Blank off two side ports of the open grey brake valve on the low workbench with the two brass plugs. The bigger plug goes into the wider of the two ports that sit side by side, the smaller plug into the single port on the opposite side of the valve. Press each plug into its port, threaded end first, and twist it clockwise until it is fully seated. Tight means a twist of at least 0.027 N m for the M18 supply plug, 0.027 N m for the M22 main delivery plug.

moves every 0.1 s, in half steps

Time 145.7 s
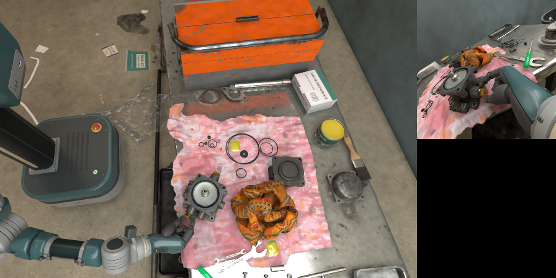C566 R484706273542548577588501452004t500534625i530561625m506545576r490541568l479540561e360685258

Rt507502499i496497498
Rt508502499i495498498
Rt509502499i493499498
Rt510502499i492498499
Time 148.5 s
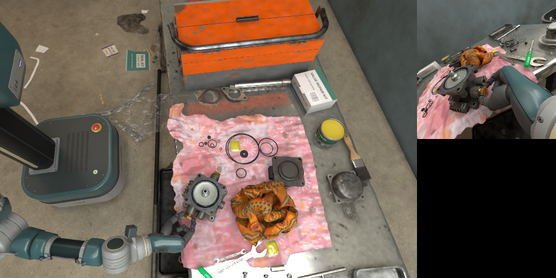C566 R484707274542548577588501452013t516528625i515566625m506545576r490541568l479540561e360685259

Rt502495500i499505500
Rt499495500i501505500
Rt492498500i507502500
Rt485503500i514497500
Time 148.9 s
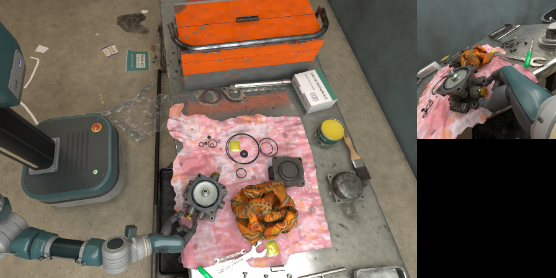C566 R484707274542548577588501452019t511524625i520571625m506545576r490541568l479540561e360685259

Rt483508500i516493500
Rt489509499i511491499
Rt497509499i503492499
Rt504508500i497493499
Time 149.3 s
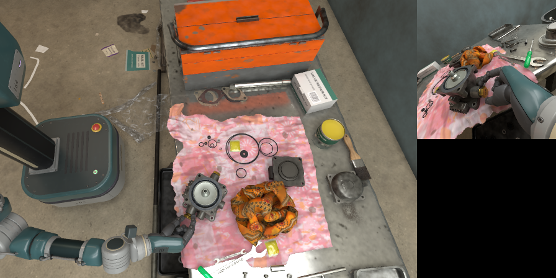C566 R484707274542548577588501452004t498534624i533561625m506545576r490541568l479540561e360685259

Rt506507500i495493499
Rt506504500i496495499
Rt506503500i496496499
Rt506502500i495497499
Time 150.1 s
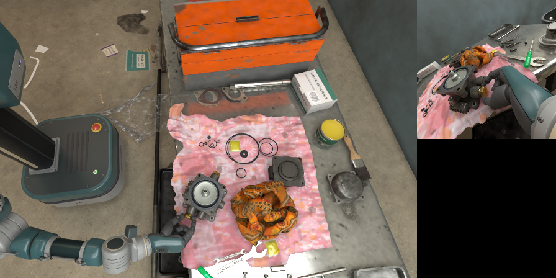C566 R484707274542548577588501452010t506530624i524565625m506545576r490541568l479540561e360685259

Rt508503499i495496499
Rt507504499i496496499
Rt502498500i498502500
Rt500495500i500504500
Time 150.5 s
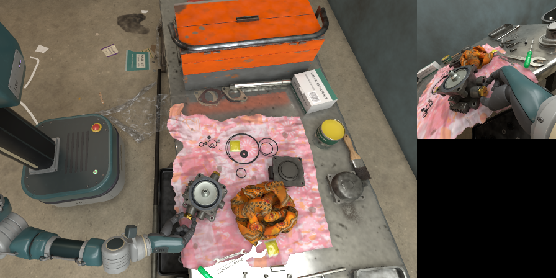C566 R484707274542548577588501452014t511528624i519567625m506545576r490541568l479540561e360685259

Ri501504500
Rt496498500i504502500
Rt491502500i509498500
Rt488506500i512494500
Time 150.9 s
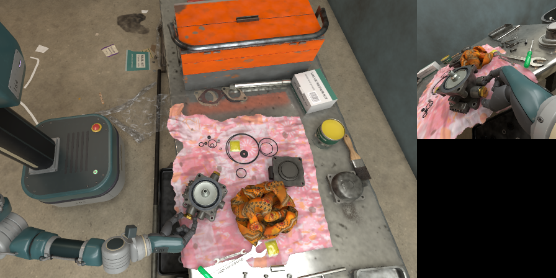C566 R484707274542548577588501452016t504526625i527569625m506545576r490541568l479540561e360685259

Rt490507500i510493500
Rt496507500i504493500
Rt502508500i498493499
Rt506508500i495493499
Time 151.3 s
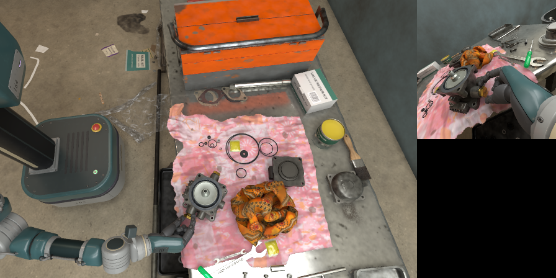C566 R484707274542548577588501452005t498533625i533562625m506545576r490541568l479540561e360685259

Rt507505500i495494499
Ri496495499
hold
Rt505503500i496495498
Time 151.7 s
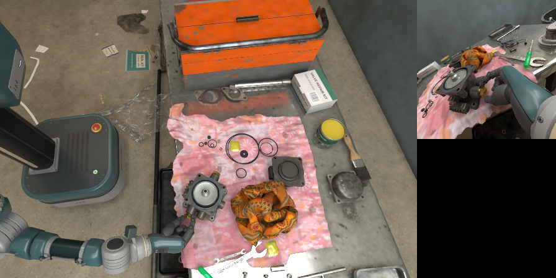C566 R484707274542548577588500452004t500534625i531562626m506545576r490541568l479540561e360685258

hold
Rt505503500i496496498
Rt506503500
hold
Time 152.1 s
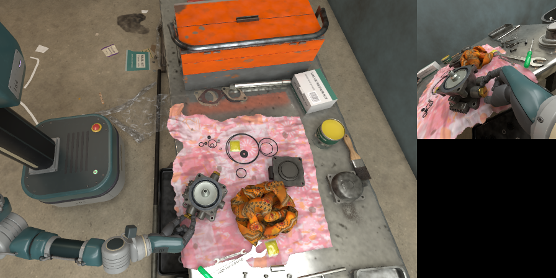C566 R484707274542548577588501452006t501533625i529563625m506545576r490541568l479540561e360685258

hold
Rt504505499
Rt501502500i499497499
Rt499498500i502501500
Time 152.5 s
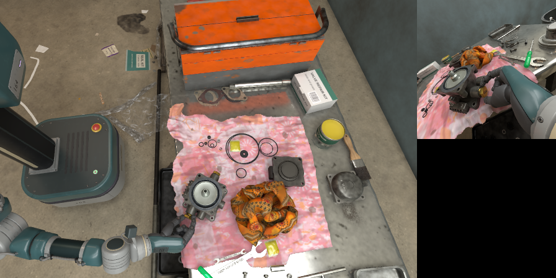C566 R484707274542548577588501452007t501533625i529563625m506545576r490541568l479540561e360685259

Rt498496500i503502500
Rt500495500i500504500
Rt505494500i494505500
Rt511494500i489506500
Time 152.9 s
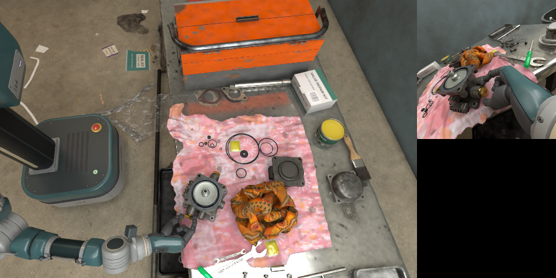C566 R484707274542548577588501452015t504527625i526569625m506545576r490541568l479540561e360685259

Rt513495500i488504500
Rt499501500i501499500
Rt502499500i497500500m500499499r500500499
Rt504498500m500499498r500499499l500499499
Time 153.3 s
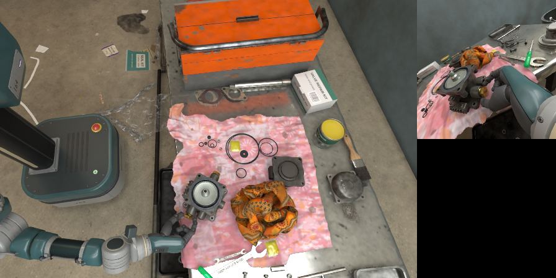C566 R484707274542548577588501452018t511524625i519571626m506544575r490541567l479540561e360685259

Rt506498500i495500500r500499499
R498498502496500490500t503498500i497502500
R498498502489498476500
R496498502485498469500i499501500
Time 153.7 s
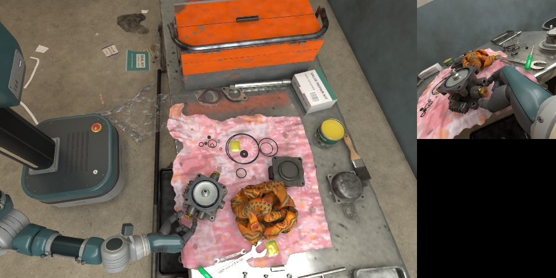C566 R484706274546547575588489453021t515522625i515572626m506544574r490540566l479539560e359687261

R498498500482498467500
R498498500487500477500
R498498502493500488500
hold
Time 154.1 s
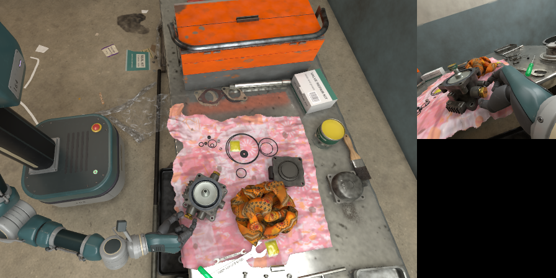C566 R484706274553546572585473455021t515522625i515572626m506544574r490540566l479539560e358693269

hold
Rt500503500i500499500
Rt500507500i500495500
Ri500495500
Rt500506500i500494500
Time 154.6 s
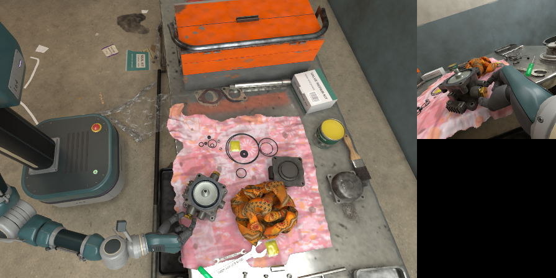C566 R484706274553546572585473455016t515526625i515570626m506544574r490540566l479539560e358693269

Rt500504499i500497499r500500499
Rt500506498i500495498m500500498r500500497l500500498
Rm500500497
Rm500500497r500500497l500500497
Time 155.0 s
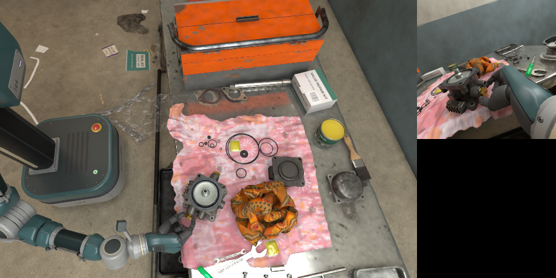C566 R484706274553546572585473455013t515528625i515568625m506544573r491540565l479539559e358693269

Rm500500497r500500497
Rm500500497l501501498
hold
Ri501496500r499501499l500501498
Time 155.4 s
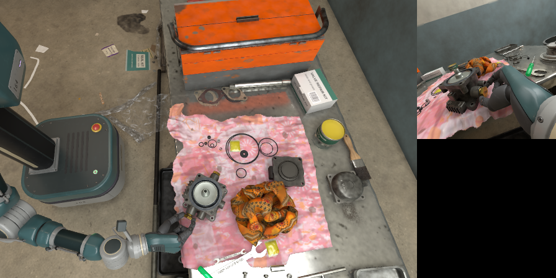C566 R484706274553546572585473455013t515528624i515568625m507544568r490541561l479540555e358693269

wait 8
Rt500503499i500497499m500500501r500500501l500500501
Rt500497500i500503500m500500502r500500502l500500502
Rt499495500i501505500m500500503r500500503
Rt494497500i505503500m500500503r500500503l501500502
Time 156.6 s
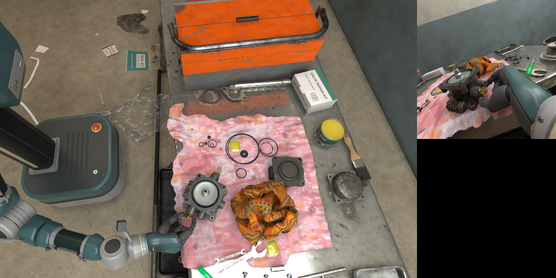C566 R484706274553546572585473455018t514524624i516571625m507544571r490541563l478541556e358693269

Rt488501500i512499500m500500503
Rt485506500i515494500r500500502l500500502
Rt487508500i512492500m500501502
Rt495508500i505492500
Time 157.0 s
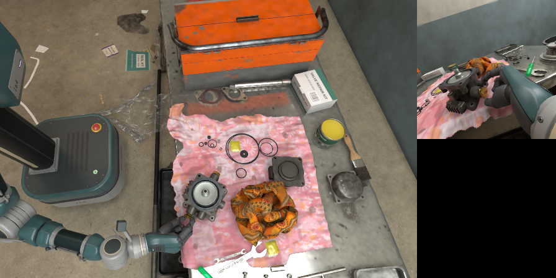C566 R484706274553546572585473455010t497530625i533565626m507544574r490541565l478540559e358693269

Rt502508499i498493499r500500501
Rt506508500i495493499m500500501l501500501
Rt506504500r500500501
Ri497497499r500500501
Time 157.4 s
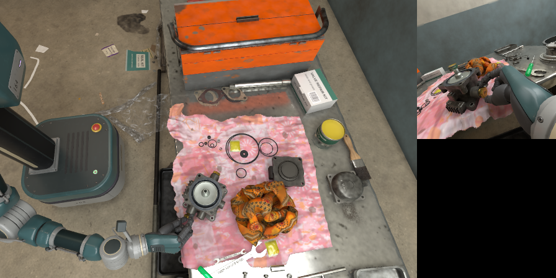C566 R484706273553546572585473455002t500535624i530560625m507544575r490541566l479540559e358693269

Rt506502500i496498499
Rt508501500i495499499m500500501
Rt509500499i493500499
Rt511501499i493499499
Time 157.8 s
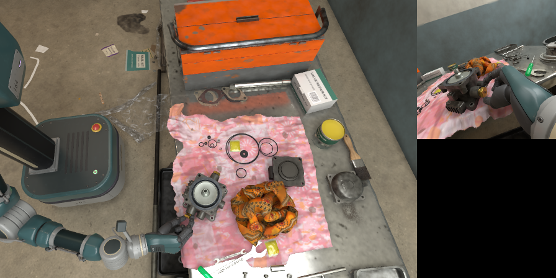C566 R484706273553546572585473455008t504531624i524564625m507544576r490541567l479540560e358693269

Rt511502499i492498499
Rt511503499i493497499r500500501
Rt510504499
Rt507505499
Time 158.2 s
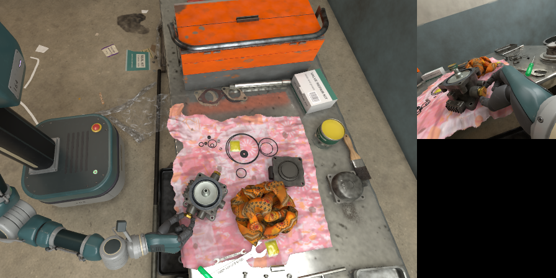C566 R484706274552546572585473455012t514528624i516566625m507544576r490541568l479540560e358693269

Rt504502499i499500499
Rt502497500i499505500
Rt502495500i499506500
Rt501496500l500500501
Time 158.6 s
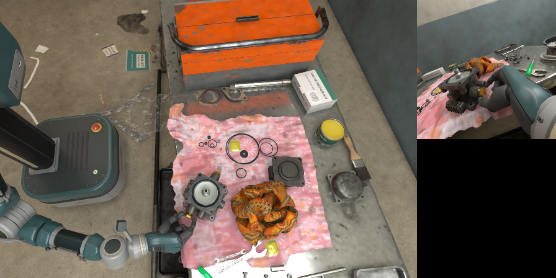C566 R484706274553546572585473455017t517525624i515570625m507544576r490541568l479540560e358693269

Rt499498500
Ri501501500
Rt498500500
Rt501500500i500499500
Rt500499500m500499499r500500499l500499500
Rr500500498
Ri500501500l500499499
R498498502t499499500i500501500
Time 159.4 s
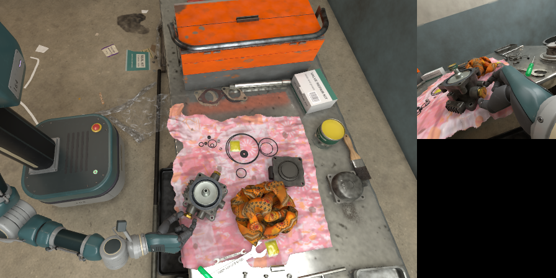C566 R484706274553546572585473455021t516522624i515572625m507544575r490541566l478539560e358693269

R496498504502504500500
R498498506
R500500506
R502498504
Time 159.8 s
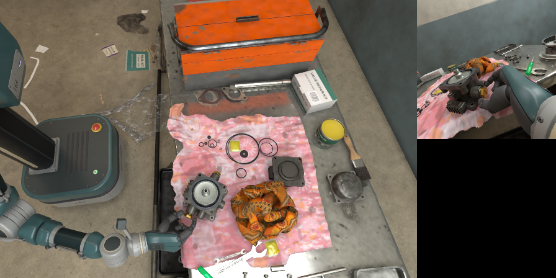C566 R484706274554545571584473453021t515522624i515572625m507543575r490540566l478539560e357693270

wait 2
R498498502
Rt500502500i500499500
Rt500505500i500495500
hold
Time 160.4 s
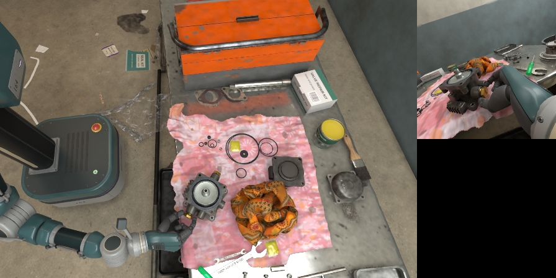C566 R484706275554545571584473453017t515525624i515570625m507543575r490540566l478539560e358693270

Rt500504500i500495500
Rt500504500i500495500
Rt500504500i500495500
Rt500501499i500497499m500500499
Rt500504499i501496499m500500497r500500498l501500498
Rr500500497
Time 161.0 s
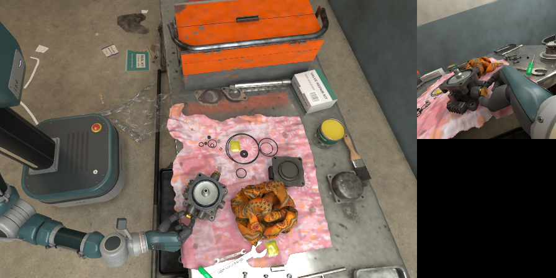C566 R484706275554545571584473453013t515527624i515566625m507544573r490540565l479539559e358693270

Rt500506499i500495499m500500497r500500497l501500497
Rt500505499i500494499m500500497r500500497
Rm500500497l500500498
Rr500501498l500501498
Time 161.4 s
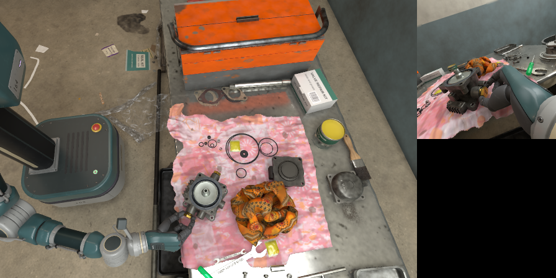C566 R484706275554545571584473453012t515528624i515566626m507544569r490540561l479539556e358693270

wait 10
Rt500503499i500497499m500500501r500500501l500500501
Rt500496500i500504500m500500502r500500502l500500502
Rt499495500i501505500m500500503r500500503
Rt494497500i506503500m500500503l500500502
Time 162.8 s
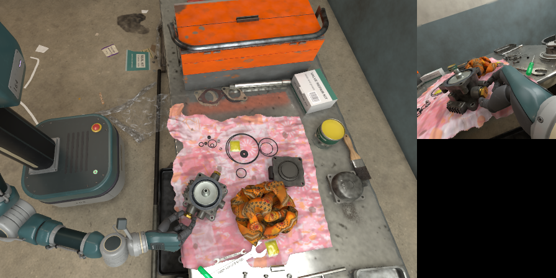C566 R484706275554545571584473453018t514524624i516570626m507543571r490541563l478540557e358693270

Rt488502500i512498500m500500503r500500502
Rt485506500i515494500r500500502l501500502
Rt489508500i511492500m500501502
Rt496508500i504493500r500500502
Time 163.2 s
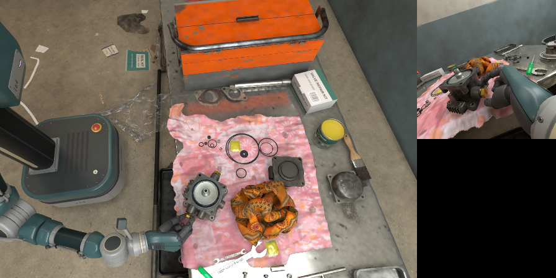C566 R484706275554545571584473453009t498530624i532563626m507544574r490541565l479540559e358693270

Rt502508500i497493499l500500501
Rt505507500i495493499m500500501
Rt506505500i495494499
Rt507504500
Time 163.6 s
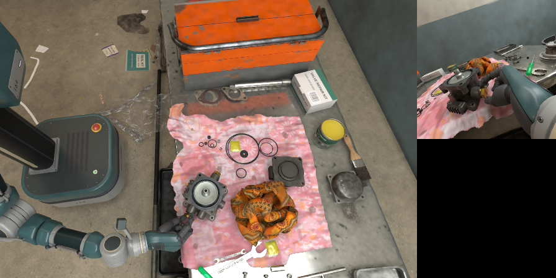C566 R484706275554545571584473453006t500532625i530562626m507544575r490541566l479540559e357693270

Rt507503499i495495498r500500501
Rt508503499i494496498m500500501l500500501
Rt508503499i493498498
Rt509503499i493498499
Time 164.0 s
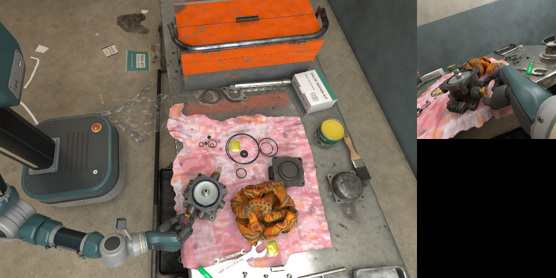C566 R484706275554545571584473453010t506530624i523564626m507544576r490541567l479540560e357693270

Rt509504499i493496499
Rt508504499i494495499
Rt507505499
Rt503499500i497500499
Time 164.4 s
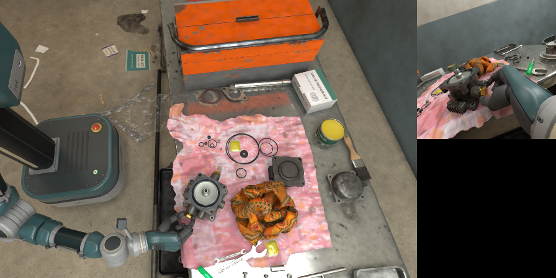C566 R484706275554545571584473453012t514528625i516566626m507544576r490541567l479540560e358693270

Rt502496500i499503500
Rt501495500i500504500
Rt497497500i504503500
Rt490500500i509500500
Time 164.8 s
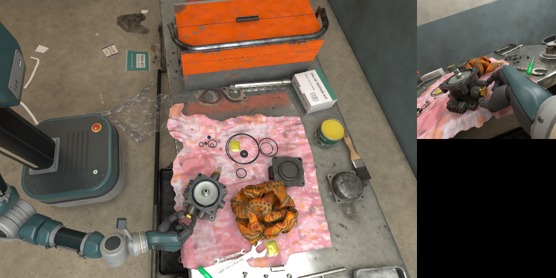C566 R484706275554545571584473453019t513524625i518570626m507544576r490541567l479540560e358693270

Rt485505500i514495500
Rt486508500i513493500
Rt493508499i507492499
Rt501508499i500493499
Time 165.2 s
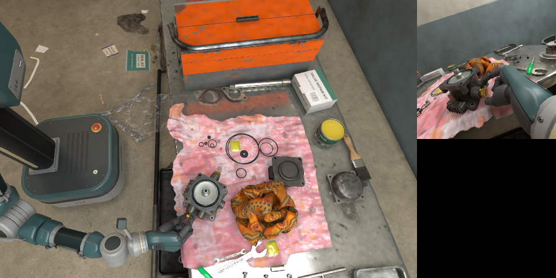C566 R484706275554545571584473453008t498530625i532563626m507544576r490541567l479540560e358693270

Rt505507499i496492498
Rt506506500i495493499
Rt506504500i495494499
Rt507503500i495495499
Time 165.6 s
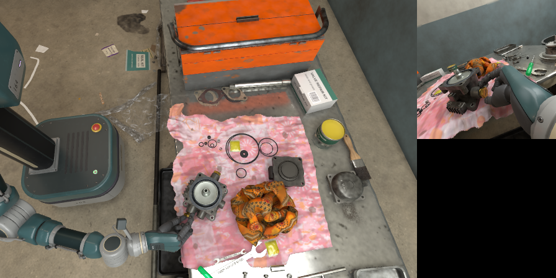C566 R484706274554545571584473453005t500532624i529561626m507544576r490541567l479540560e357693270

Rt507503499i494496498
Rt508503499i494498498
Rt509503499i493498498
Rt510503499i493497498
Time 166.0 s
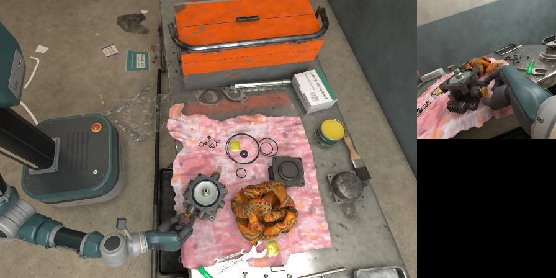C566 R484706275554545571584473453010t507530624i522565626m507544576r490541567l479540560e357693270

Rt510504499i494495499
Rt508504499i495495499
Rt506505499
Rt502497500i498501500
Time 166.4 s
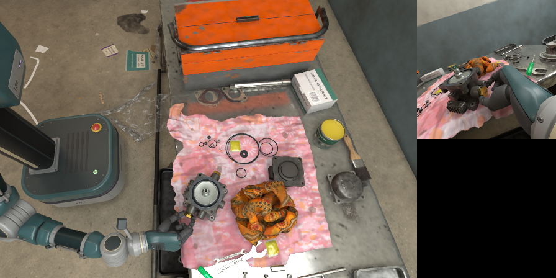C566 R484706275554545571584473453012t515528624i515566626m507544576r490541567l479540560e358693270

Rt501495500i499504500
R500498502t498495500i501504500
Rt493498500i507502500
Rt487503500i513497500
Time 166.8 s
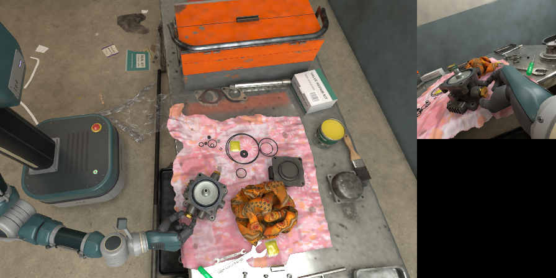C566 R484706275554545571584473453019t510523624i520570626m507544576r490541567l479540560e358693270

Rt485507500i514493500
Rt490508500i510492499
Rt497508500i502493499
Rt503508500i497493499
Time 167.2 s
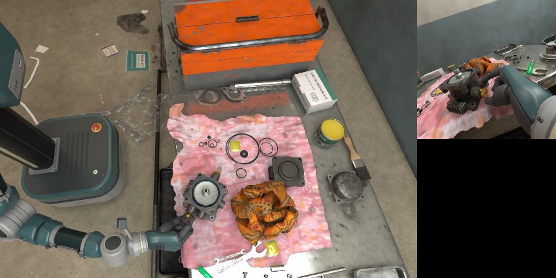C566 R484706275554545571584473453006t498532625i532562626m507544576r490541567l479540560e358693270

Rt506507500i495492499
Rt507505500i496494499
Rt507504500i496495499
Rt507503499i495496498
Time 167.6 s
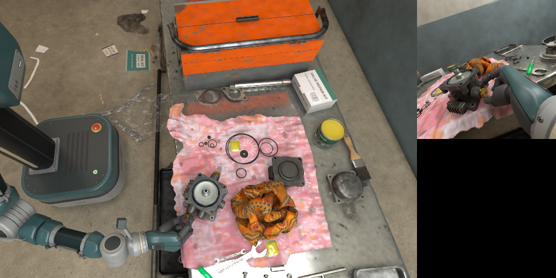C566 R484706275554545571584473453006t501532625i529562627m507544576r490541567l479540560e358693270

Rt508503499i493496498
R500502502t509503499i493497498
Rt509503499i493497499
Rt509504499i493496499
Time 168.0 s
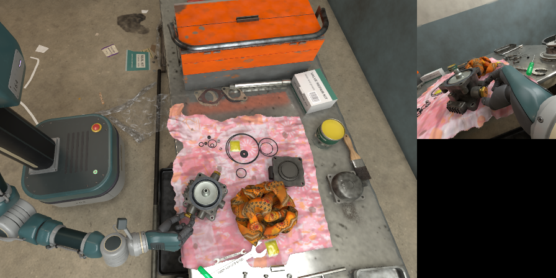C566 R484706275554545571584473453010t508529625i522565626m507544576r490541567l479540560e358693270

Rt508504498i494495498
Rt506505498i496494498
Rt503499500i498501500
Rt501496500i499504500
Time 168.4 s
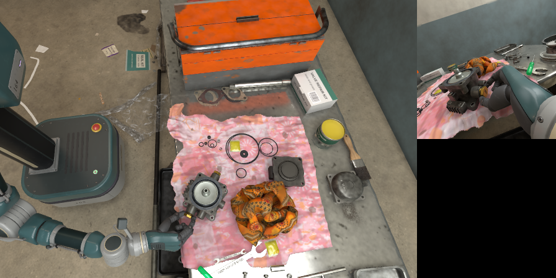C566 R484707275554545571584473453013t514528624i515566626m507544576r490541567l479540560e358693270

Rt500495500i500504500
Rt496497500i505502500
Rt490501500i511499500
Rt485506500i514495500
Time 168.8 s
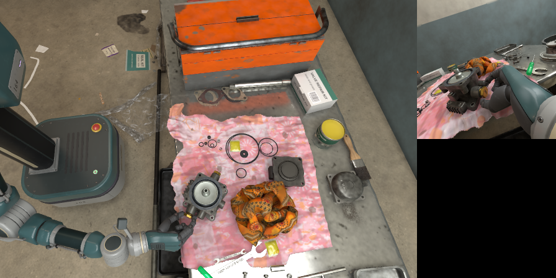C566 R484706275554545571584473453017t507524624i523569626m507544576r490541567l479540560e358693270

Rt487508500i512493500
Rt494508500i505493499
Rt501508500i499493499
Rt505508500i495492499
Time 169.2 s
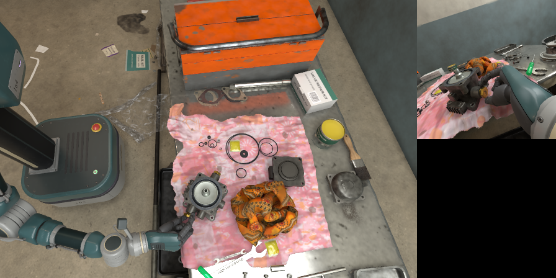C566 R484706275554545571584473453005t499533625i531562626m507544576r490541567l479540560e358693270

Rt506505500
Rt506503500
Rt507503500i495495498
Rt508503499i494495498
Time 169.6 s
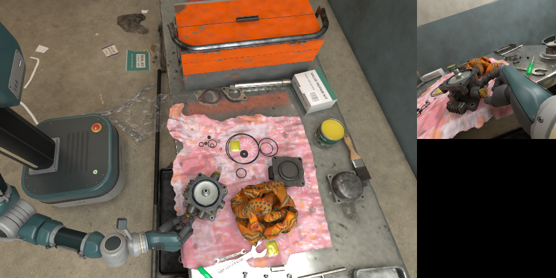C566 R484706275554545571584473453006t501532625i529562627m507544576r490541567l479540560e358693270

Rt509502499i493496498
Rt509503499i493497498
Rt510503499i493496498
Rt509504499i493495499
